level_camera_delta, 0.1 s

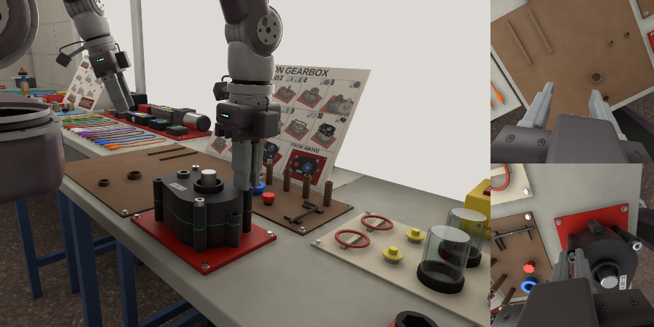R 8 190 518, -1 100 0, -73 -1 -69, 12. L -286 121 830, 30 95 4, 12 1 -99, 57. Base. Camera 1168, 1 30 95, 100 -3 0

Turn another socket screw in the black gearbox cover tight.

R502501499499558499488 L500500500500500500500 B500500500
